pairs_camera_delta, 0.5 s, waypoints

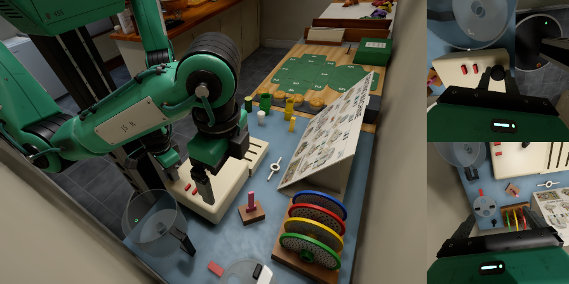R 23 61 389, 13 71 69, 53 -64 56, 110. L -131 101 643, 13 71 69, -65 -47 60, 31. Base. Camera 628, -13 -71 -69

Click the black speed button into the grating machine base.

R: position x=+0 y=+0 z=+0 rotation rx=-0.1 ry=+0.0 rz=+0.0 | L: position x=+4 y=+17 z=+17 grip=-31
